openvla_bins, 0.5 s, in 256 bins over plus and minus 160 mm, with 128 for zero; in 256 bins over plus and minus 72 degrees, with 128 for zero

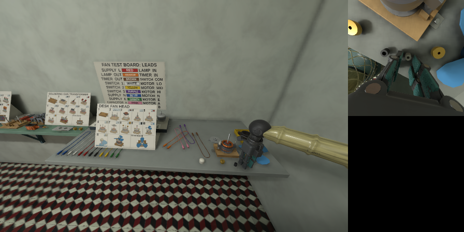R 405 265 655, 0 89 46, 98 -10 19, 26. Base. Camera 557, 0 -89 -46

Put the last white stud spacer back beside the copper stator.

128 128 128 128 128 128 21 128 128 128
